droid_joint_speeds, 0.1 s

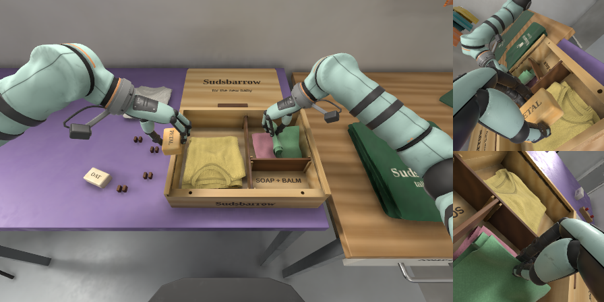R joints 60 45 -39 85 119 -92 -21, 536 -129 79, 0 0 -100, 3 100 0, 0, tips 13 29 105, 18 40 105, 6 42 106. L joints 58 63 -36 117 123 -77 -5, 434 116 170, 2 -14 -99, -9 99 -14, 33, tips 13 -15 105, 18 -60 105, 3 -61 105. Torso joints 221. Base. Head 0 45. Camera 153 0 515, 59 0 -81, 0 -100 0

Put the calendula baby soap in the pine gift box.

[-0.02, -0.04, -0.02, 0.03, -0.07, 0.05, 0.02, 1.00, 0.000, 0.000, 0.000, 0.000, 0.000, 0.000, 0.000, 0.000, 0.000, 0.00, 0.00, 0.00, 0.00, 0.00, 0.00, 0.00, 0.77, 0.000, 0.000, 0.000, 0.000, 0.000, 0.000, 0.000, 0.000, 0.000, 0.000, 0.000, 0.000, 0.00, 0.00, 0.00]
